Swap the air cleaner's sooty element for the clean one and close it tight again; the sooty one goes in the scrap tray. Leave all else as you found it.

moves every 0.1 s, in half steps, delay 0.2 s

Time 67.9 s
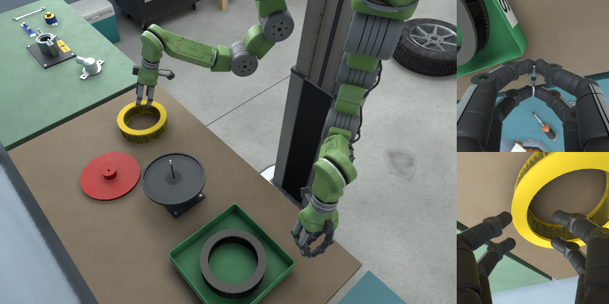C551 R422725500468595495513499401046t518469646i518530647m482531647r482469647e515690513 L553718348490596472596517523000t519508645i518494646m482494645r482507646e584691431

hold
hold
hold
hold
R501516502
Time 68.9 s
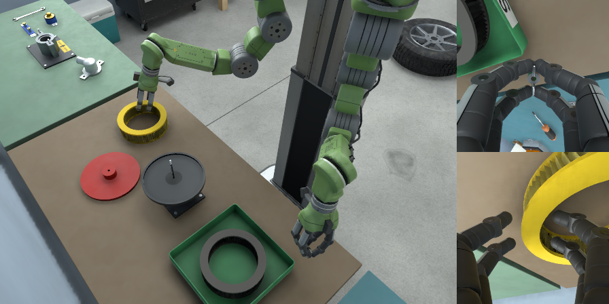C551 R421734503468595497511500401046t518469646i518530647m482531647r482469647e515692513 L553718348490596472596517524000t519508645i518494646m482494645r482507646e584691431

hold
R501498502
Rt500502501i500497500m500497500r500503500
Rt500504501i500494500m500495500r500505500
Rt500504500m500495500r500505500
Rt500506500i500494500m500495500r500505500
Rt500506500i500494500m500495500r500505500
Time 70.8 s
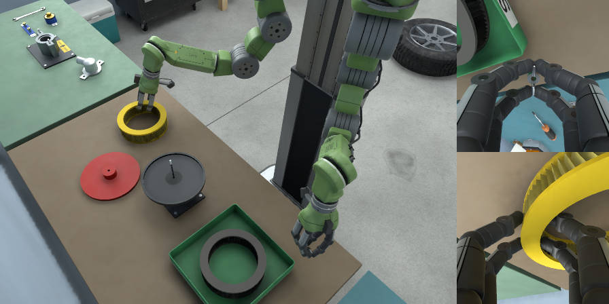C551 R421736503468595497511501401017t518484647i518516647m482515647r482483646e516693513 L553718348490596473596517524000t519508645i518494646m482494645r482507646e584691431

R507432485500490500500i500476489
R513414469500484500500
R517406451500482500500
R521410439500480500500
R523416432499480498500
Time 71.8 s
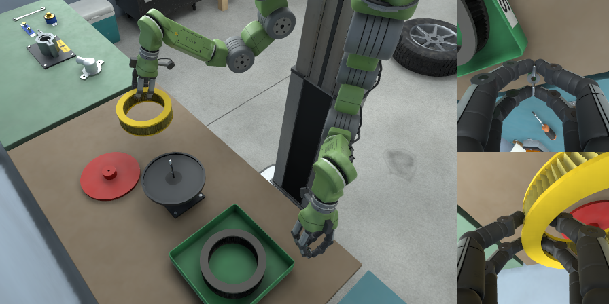C551 R428702481469594490535501406016t519484646i518516647m482515646r482484646e510683509 L553718348490596472596517524000t519508645i518494646m482494645r482507646e584691431

R530446410498480501500
R530454408500482500500
R532462404499482498500e489460466 Le500502500
R533472401497480500500e492466464
R533486401497480500500
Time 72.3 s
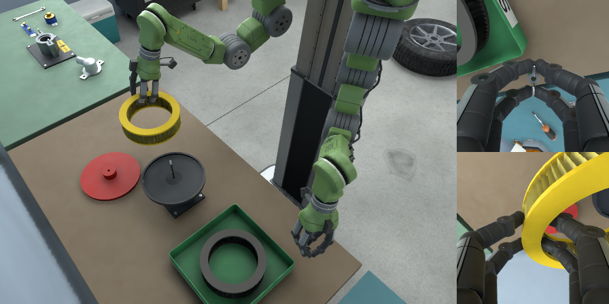C551 R435688457471595485550502414016t519484646i518516647m482515646r482484646e505674501 L553718348490596472596517524000t519508645i518494646m482494645r482507646e584691431

R534506403497480500500
R530532410497480500500
R525556421497480500500
R519580443497480500500
R513592464497482500500
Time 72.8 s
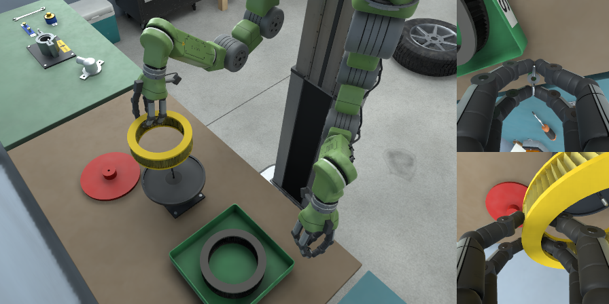C551 R443687431475595480565502424016t519484646i518516647m482515646r482484646e503670491 L553718348490596472596517524000t519508645i518494646m482494645r482507646e584691431

R506584484497484500500
R502564496497488500500
R501534502
hold
hold
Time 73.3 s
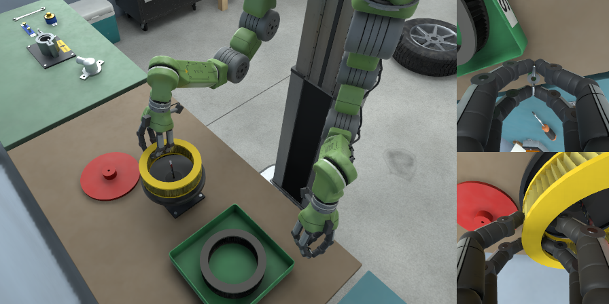C551 R446707421478595477575501434016t519484646i518516647m482515646r482484646e504680490 L553718348490596473596517524000t519508645i518494646m482494645r482507646e585691431

hold
R501506504495500496500
R499514506491500494500
R499518506494500495500
R499518506
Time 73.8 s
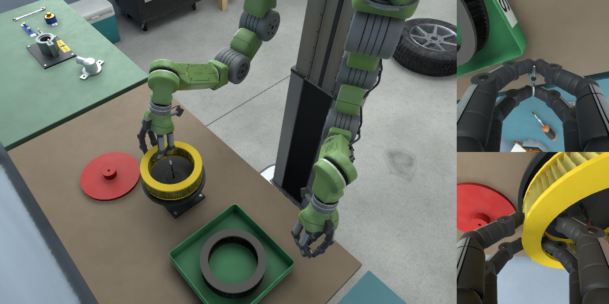C551 R446710421479595475576499435016t519484646i518516647m482515646r482484646e505681491 L553718348490596473596517524000t519508645i518494646m482494645r482507646e585691431

R501518504
R501518502
hold
hold
hold
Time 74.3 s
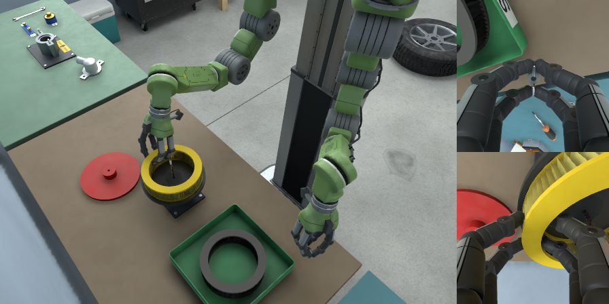C551 R446715422481594473576496435016t519485646i518516647m482515646r482484646e505683493 L553718348490596473596517524000t519508645i518494646m482494645r482507646e584691431

Rt500516494m500477489
R500504503t500512496i500481493m500482492r500516494
Rt500504499i500493498m500494498r500506498
Rt500499500i500501500m500501500r500499500
R502504503t500499500i500501500m500501500r500499500
Rt500498500i500501500m500501500r500498500
Rt500498500i500502500m500502500r500498500
Rt500494500i500506500m500506500r500494500
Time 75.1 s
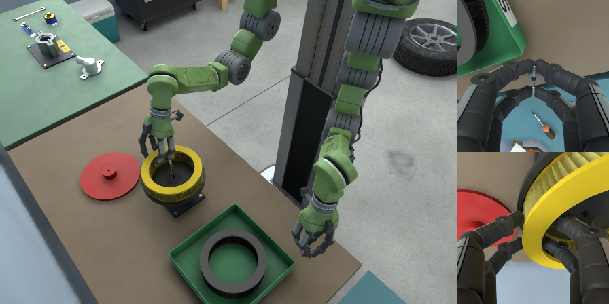C551 R446715422481594473576496435020t519483647i518519647m482517647r482482646e505684493 L553718348490596473596517524000t519508645i518494646m482494645r482507646e584691431

Rt500489500i500511499m500512500r500489500
Rt500489500i500511499m500512500r500489500
hold
hold
Ri500501500
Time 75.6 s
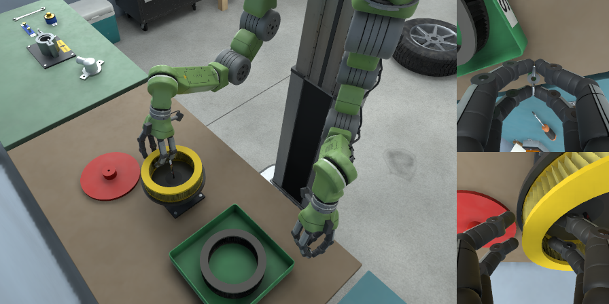C551 R446715422481594473576496435042t519471647i518529646m482529647r482471646e505684493 L553718348490596473596517524000t519508645i518494646m482494645r482507646e584691431

R501494502
R501476502
R500458503
R495448503
R485448503500502500500
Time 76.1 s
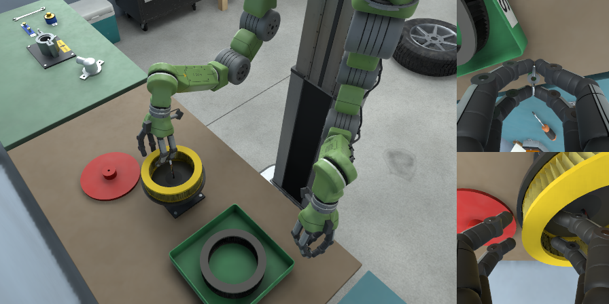C551 R446712422481594473576496435046t519470647i518531646m482531647r482469646e505683493 L553718348490596473596517524000t519508645i518494646m482494645r482507646e584691431

R460454506502506499500
R434466507503508500500
R414484509503510500500
R400500511503512500500
R399518513503512500500
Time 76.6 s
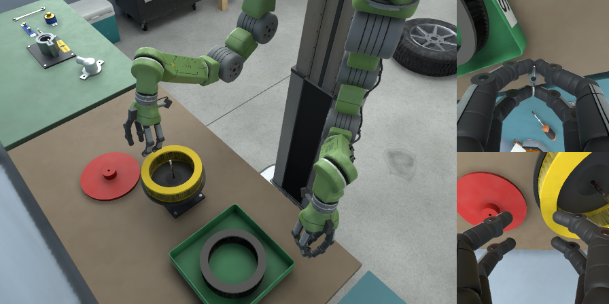C551 R436702423480595474573497432046t519470647i518531646m482531647r482469646e498677488 L554718348490596473596517524000t519508645i518494646m482494645r482507646e584691431

R403532512501512502500
R415552511501512502500
R428568509501512502500
R446584506501510502500
R461590503501510502500
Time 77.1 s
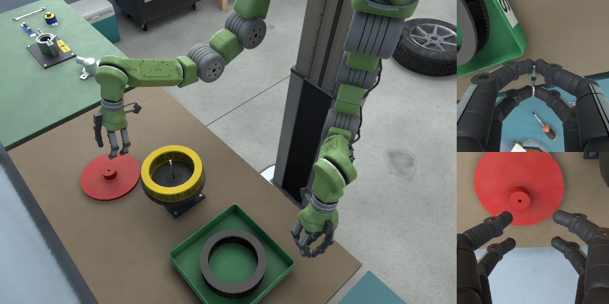C551 R411710425479596479565498424046t519470647i518531646m482531647r482469646e484673483 L553718348490596472596517523000t519508645i518494646m482494645r482507646e585691431

R481580501501510502500
R494562502500508503500
R501534502
hold
hold
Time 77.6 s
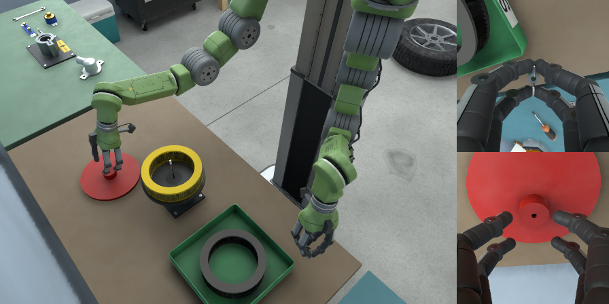C551 R403730426477596482559499419045t519470647i518531646m482531647r482469646e480675482 L553718348490596473596517524000t519508645i518494646m482494645r482507646e585691431

hold
R502516499
R503532498501500502500
R503538498
R502532499
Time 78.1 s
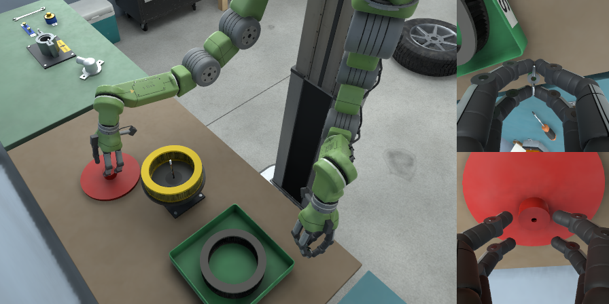C551 R403732426476596482559499419045t519470647i518531646m482531647r482469646e480676483 L553718348490596472596517524000t519508645i518494646m482494645r482507646e585691431

R503520500500500500500
hold
hold
hold
Rt500505500i500496500m500494500r500504500
hold
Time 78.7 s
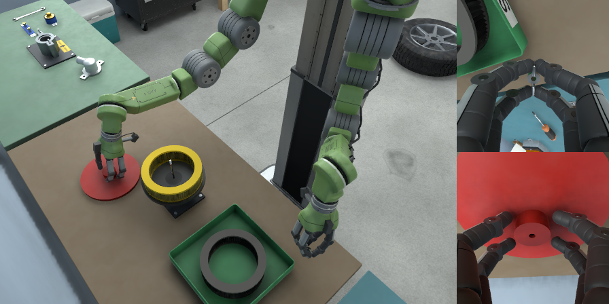C551 R404738425476596483559500419045t519470647i518531646m482531647r482469646e481677482 L553718348490596472596517524000t519508645i518494646m482494645r482507646e585691431

Rt500505500i500495500m500494500r500505500
Rt500505500i500496500m500494500r500504500
Rt500505500i500496500m500494500r500504500
Rt500505500i500496500m500494500r500504500
Rt500505500i500496500m500494500r500504500
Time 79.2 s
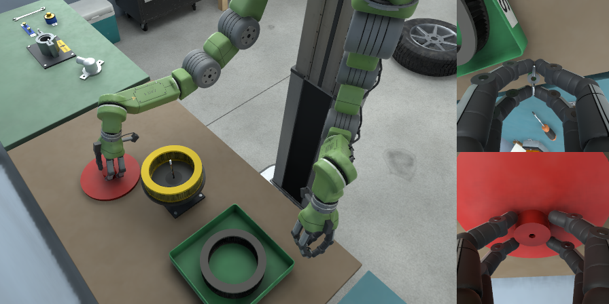C551 R403738425476596483559500419033t519477647i518525646m482524647r482475646e481677482 L553718348490596473596517524000t519508645i518494646m482494645r482507646e585691431

Rt500499500i500496501m500499500r500504501
Ri500496500r500499500
Ri500495500r500499500
Rt500505498i500495498m500492497r500507498
Rt500513496i500485494m500482493r500518494
Rt500516495i500482493m500479492r500522493
Ri500482493r500520493
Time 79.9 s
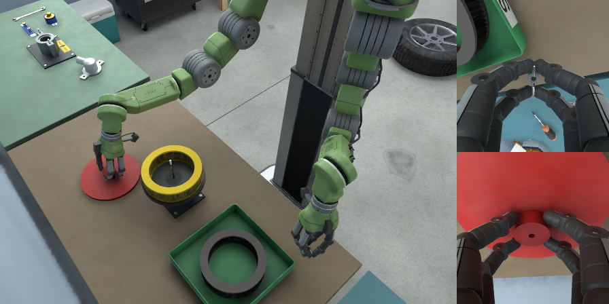C551 R404738425476596483559500419026t519478647i518520647m482520647r482477647e481677482 L553718348490596473596517524000t519508645i518494646m482494645r482507646e585691431

R501488502
R501470502t499512496r500518493
R501444502t499513495i500480492m500479492r500519493
R501416502t499515494i500478491m500477491r500522491
R503400500t499517493i500476489m500475489r500525489
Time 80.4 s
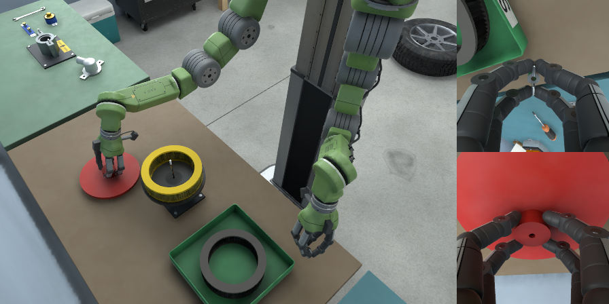C551 R404735425476596483559500419023t519480646i518519646m482518646r482480646e481677482 L553718348490596473596517524000t519508645i518494646m482494645r482507646e585691431

R504394499500498500500t499518493i500475489m500474489r500526489
R518400497502492499500
R535402490500488500500
R556412485500486500500
R571422482500484500500
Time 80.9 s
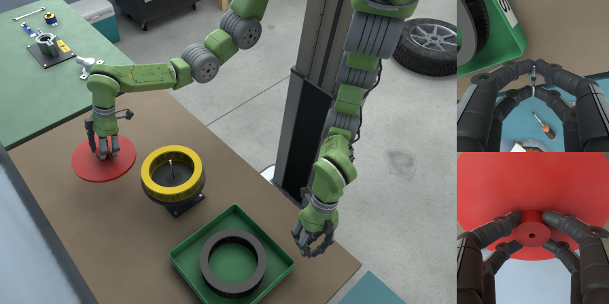C551 R406710425477596482562500422022t519480646i518519646m482518646r482480646e480671481 L553718348490596473596517524000t519508645i518494646m482494645r482507646e585691431

R580432478502484499500 Lt499476485r500469481
R586440476502484499500
R592448474500484500500
R595456475500484500500
R599464474500484497500
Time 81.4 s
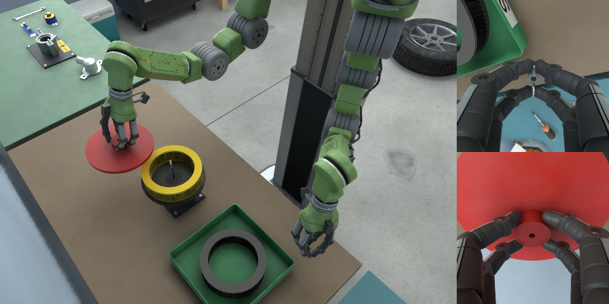C551 R425693419479596479572501431022t519480646i518519646m482518646r482480646e487668480 L553718348490596473596517524000t518508645i518494646m482494645r482507646e585691431

R601472473500484497500
R598486473500484500500
R593502476500484500500
R577522480499486498500e536512509 Le499502498
R555542488500488497500
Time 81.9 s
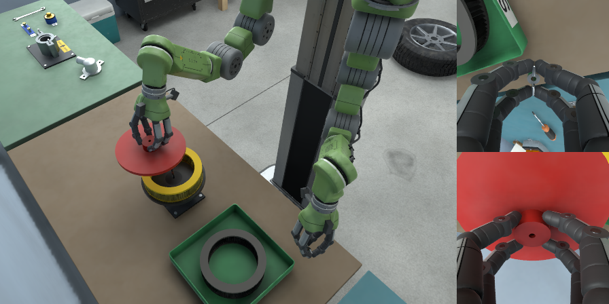C551 R450686412482595476581501442022t519480646i518519646m482518646r482480646e498667479 L553718348490596473596517524000t518508645i518494646m482494645r482507646e585691431

R533552494499490498500
R514554500
R504540502500498500500
R500516503
R500500503
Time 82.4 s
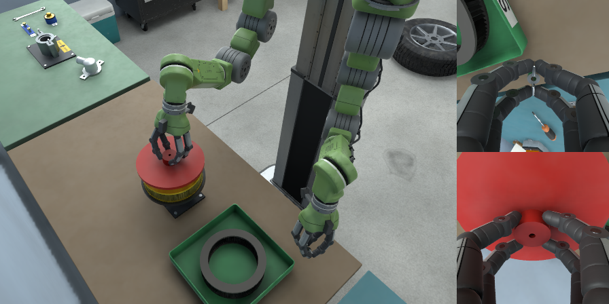C551 R460698409485596475586500449022t519480646i518519646m482518646r482480646e505674483 L553718348490596473596517524000t518508645i518494646m482494645r482507646e584691431

hold
hold
R501506502503500498500
R500514503508500494500
R500518503
R500520503
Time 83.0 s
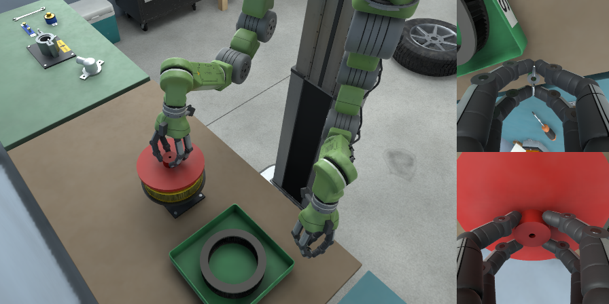C551 R460700409485596476586500449022t519480646i518519646m482518646r482480646e505675483 L554718348490596473596517524000t518508645i518494646m482494645r482507646e584691431

R501520502
R502518503
R502510503
hold
hold
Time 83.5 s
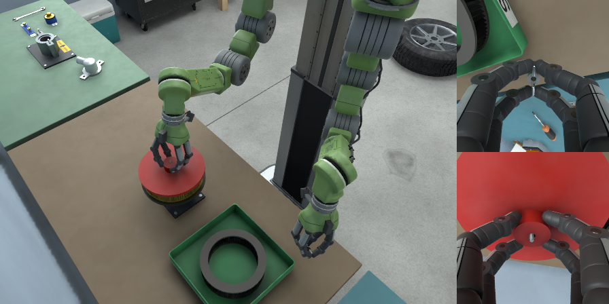C551 R460706409487597479586500449022t519480646i518519646m482518646r482480646e505676482 L553718348490596473596517524000t518508645i518494646m482494645r482507646e584691431

hold
R500502503t500509497i500487496m500487496r500513496
Rt500500501i500499500m500499500r500501500
Rt500499500i500501500m500501500r500499500
Rt500498500i500501500m500501500r500499500
Rt500498499i500502499m500501499r500499499
Rt500498500i500502500m500502500r500498500
Rt499491500i500510500m500510499r500491500
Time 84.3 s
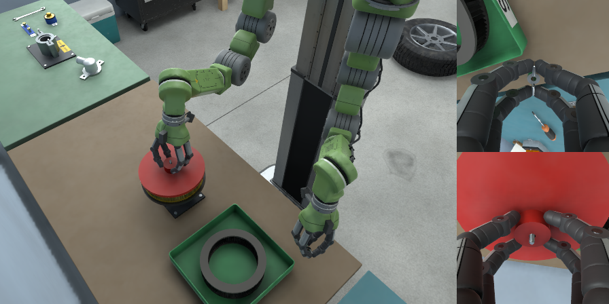C551 R460706409487597479586500449026t519478647i518521646m482520647r482478647e505677482 L554718348490596473596517524000t518508645i518494646m482494645r482507646e584691431

Rt499488500i500512500m500513499r500489500
Rt499488500i500513500m500509500r500493500
Ri500510500m500503500r500498500
R501488502t500501500i500505501 L490494510502504499500
R501464502t500506500i500493500m500493499r500507499 L467486523504510499500
